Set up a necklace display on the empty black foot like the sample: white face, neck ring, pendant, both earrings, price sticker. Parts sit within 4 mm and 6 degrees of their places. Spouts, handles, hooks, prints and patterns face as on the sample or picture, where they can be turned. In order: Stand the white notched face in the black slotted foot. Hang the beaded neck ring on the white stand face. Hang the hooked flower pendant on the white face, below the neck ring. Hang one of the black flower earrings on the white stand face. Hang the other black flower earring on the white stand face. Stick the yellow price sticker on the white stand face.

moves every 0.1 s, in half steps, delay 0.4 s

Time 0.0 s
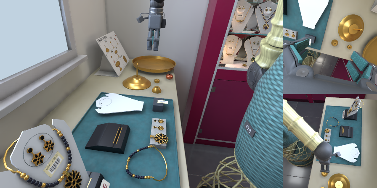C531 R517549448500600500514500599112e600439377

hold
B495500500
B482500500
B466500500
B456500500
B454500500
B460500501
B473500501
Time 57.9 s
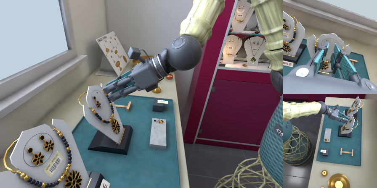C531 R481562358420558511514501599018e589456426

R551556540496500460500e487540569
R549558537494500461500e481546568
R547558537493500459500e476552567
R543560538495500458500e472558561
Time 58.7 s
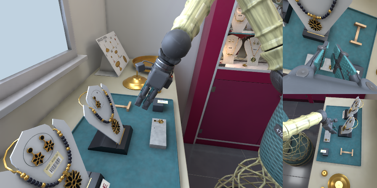C531 R505583374465593504514501599018e589467451

R509532507497500482500e478530512
R506514501e487516504
R502504500
hold
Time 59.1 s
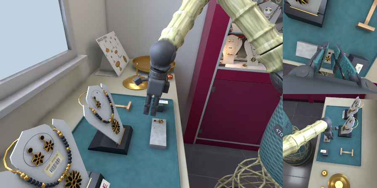C531 R512597381492600501514500599018e582480461

hold
R500506500
R500512500
R500520500
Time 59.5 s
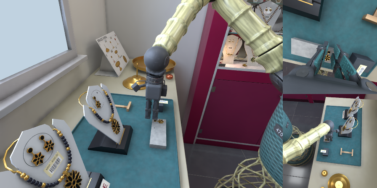C531 R513602382500600500514500599018e579484463

R500524500502500500500
R500522500
R500514500
R500506500
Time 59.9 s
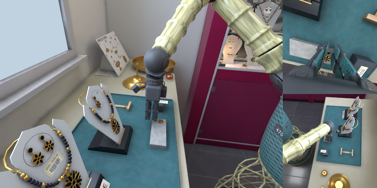C531 R513603382500600500514501599018e578484463

hold
R500500500500500500491
R500500500500500500491
R500502500500500500491
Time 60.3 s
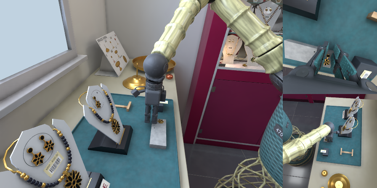C531 R513607382500600500514500599018e576485461

R500502498500500500495
R500502498500500500495
R500502498500500500495
hold
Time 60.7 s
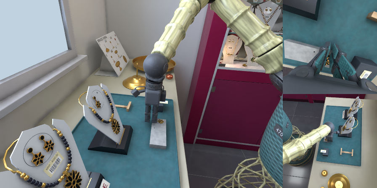C531 R513607382500600500514500599009e576485461

hold
R500494500
R500484500e509498507
R500468498501500504500e517488505
R495454497502500510500e526474500
R489444492503500520500e535458490
